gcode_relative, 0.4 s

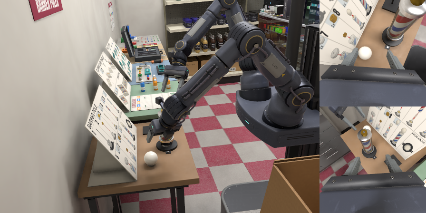R 511 -61 1026, 40 57 -72, 83 -56 0, 69. L 597 185 926, 29 -51 -81, -93 -35 -11, 79. Base. Camera 628 1132 1504, -4 -91 -42, -99 9 -8

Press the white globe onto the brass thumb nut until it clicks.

T1 G91 G1 X0.1 Y0.3 Z0.0
T2 G91 G1 X8.3 Y24.7 Z-31.5 A-8.9 B0.7 C13.4 S83.4
